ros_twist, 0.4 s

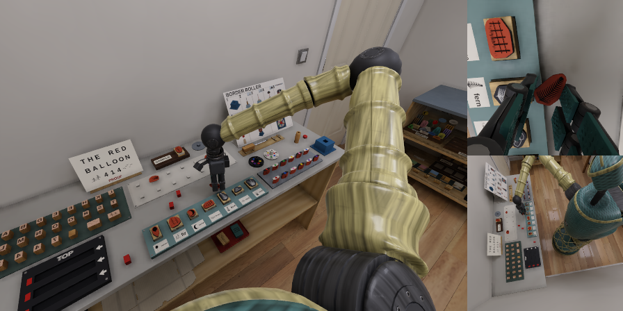R 588 -365 58, -2 0 -100, 88 -47 -2, 30. Base. Head -40 40. Camera 116 -55 682, 59 -49 -65, -64 -77 0

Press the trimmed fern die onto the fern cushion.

twist: {linear: {x: -0.065, y: 0.006, z: -0.002}, angular: {x: -0.02, y: -0.02, z: -0.71}}
gripper: {position: 0.023}
cmd_vel: {linear: {x: 0.000, y: 0.000}, angular: {z: 0.000}}
head: {pan: 0.00, tilt: 0.00}
